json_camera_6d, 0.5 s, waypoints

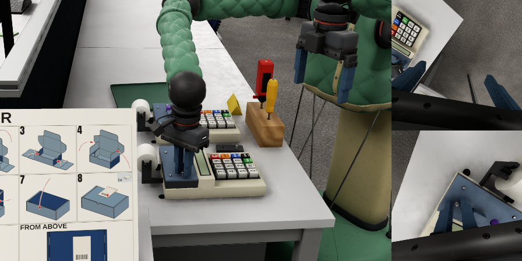R -31 96 1282, -5 90 43, -79 -30 53, 16. L 249 -88 1049, -5 90 43, 55 38 -74, 110. Base. Camera 711, 5 -90 -43
{"right": {"position": [-0.031, 0.096, 1.282], "rotation": [-0.606, 0.312, -0.732, -0.794, -0.297, 0.530], "gripper": 0.016}, "left": {"position": [0.249, -0.088, 1.049], "rotation": [0.836, -0.197, 0.511, 0.546, 0.384, -0.745], "gripper": 0.110}, "base": [0.000, 0.000, 0.000]}

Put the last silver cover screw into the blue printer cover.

{"right": {"position": [0.008, 0.041, 1.322], "rotation": [-0.726, 0.260, -0.636, -0.685, -0.347, 0.641], "gripper": 0.020}, "left": {"position": [0.249, -0.088, 1.050], "rotation": [0.836, -0.197, 0.511, 0.546, 0.384, -0.745], "gripper": 0.110}, "base": [0.000, 0.000, 0.000]}
